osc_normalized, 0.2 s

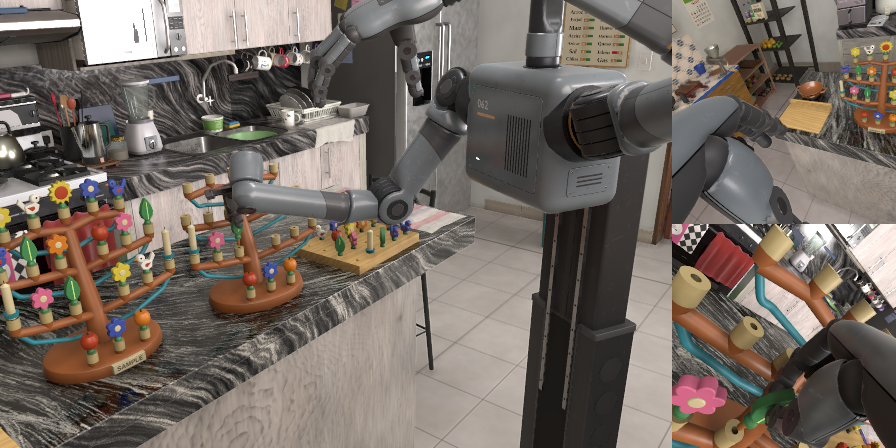R 560 -469 230, -10 -24 -97, 5 -97 23, 0, tips 17 35 124, 25 59 125, 6 44 68, -13 41 60. L 531 278 640, -3 -34 -94, -96 26 -7, 96, tips 17 13 122, 29 -106 123, 6 -107 125, -18 -107 121. Base. Camera 836 969 743, -33 -88 -35, -93 36 -3

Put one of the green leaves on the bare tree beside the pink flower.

[0.000, 0.000, 0.000, 0.000, 0.000, 0.000, 1.00, 0.000, 0.000, 0.000, 0.000, 0.000, 0.000, 0.000, 0.000, 0.000, 0.000, 0.000, 0.000, 0.000, 0.000, 0.000, 0.000, 0.000, 0.000, -1.00, 0.000, 0.000, 0.000, 0.000, 0.000, 0.000, 0.000, 0.000, 0.000, 0.000, 0.000, 0.000, 0.000, 0.000, 0.000]
